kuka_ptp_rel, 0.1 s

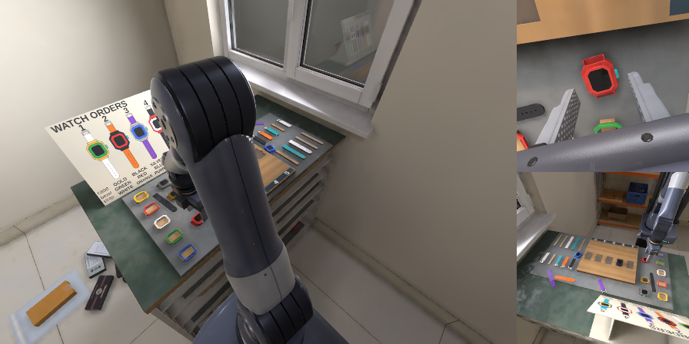R joints 6 29 105 0 47 72, 429 -41 916, 0 0 -100, -98 -19 0, 55. Torso joints 503. Base. Head -43 46. Camera -2 98 1530, 50 -48 -72, -69 -73 0

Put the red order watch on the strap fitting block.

PTP_REL {A1 -0.02, A2 0.90, A3 0.20, A4 0.00, A5 -1.11, A6 0.02}
